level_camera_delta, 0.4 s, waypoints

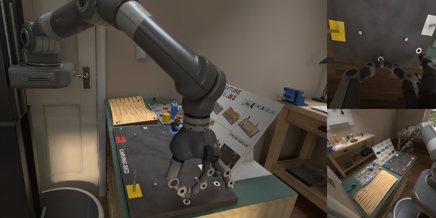R 97 344 409, 5 100 2, 92 -6 39, 10, tips 0 -17 176, 30 105 171, 0 16 178, -30 105 171. Base. Camera 407, 3 32 95, 100 -9 0

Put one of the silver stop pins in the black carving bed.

R499510499500500500490t500505499i500500500m500494498r500500500 B500500500
